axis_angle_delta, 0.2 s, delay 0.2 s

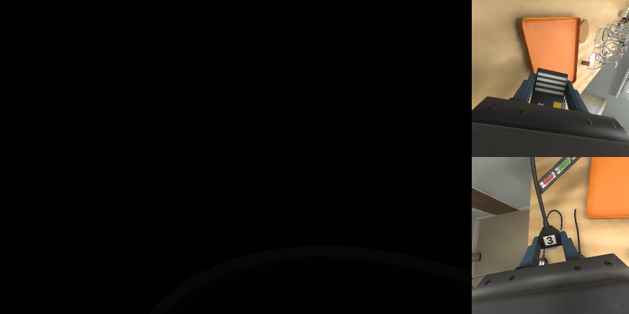R 798 -70 158, 4 66 -75, 85 -42 -32, 39. L 994 80 97, 43 -56 -71, 22 -70 68, 56. Camera 458 -627 313, 53 83 -19, 84 -54 -1

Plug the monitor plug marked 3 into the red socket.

right position: 4.2 1.2 3.6; rotation: 0.99 -0.11 0.06 17.3; gripper: 2.9
left position: 0.2 -2.5 1.2; rotation: -0.95 0.23 0.23 14.0; gripper: 4.6
